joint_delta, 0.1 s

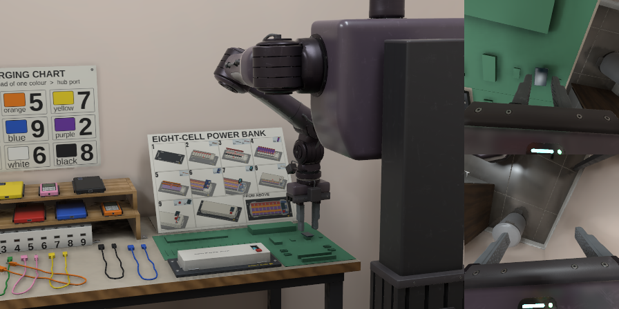R joints 29 5 13 87 -4 -116 54, 560 -334 173, 0 1 -100, 90 44 0, 110. L joints 88 3 -123 76 -58 5 -8, 474 0 36, 0 0 -100, 12 -99 0, 32. Torso joints 797. Base. Camera -1245 680 576, 95 -26 -18, -27 -96 -1

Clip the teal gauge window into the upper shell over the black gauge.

L501503500503500499500500 B500500500
